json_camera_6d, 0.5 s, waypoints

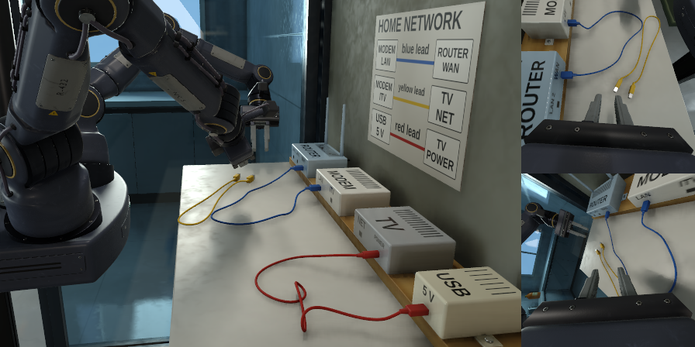R -48 -43 963, 10 30 95, 45 84 -31, 34. L -1 -77 1279, 1 93 -37, -100 1 -2, 24. Base. Camera 372, 0 -96 -28
{"right": {"position": [-0.048, -0.043, 0.963], "rotation": [0.885, -0.463, 0.047, 0.453, 0.836, -0.310], "gripper": 0.034}, "left": {"position": [-0.001, -0.077, 1.279], "rotation": [0.015, -0.368, -0.930, -1.000, 0.007, -0.019], "gripper": 0.024}, "base": [0.000, 0.000, 0.000]}

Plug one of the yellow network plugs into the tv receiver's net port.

{"right": {"position": [-0.065, -0.050, 0.972], "rotation": [0.908, -0.362, -0.209, 0.280, 0.899, -0.336], "gripper": 0.034}, "left": {"position": [-0.004, -0.059, 1.281], "rotation": [-0.316, -0.379, -0.870, -0.919, -0.105, 0.379], "gripper": 0.024}, "base": [0.000, 0.000, 0.000]}
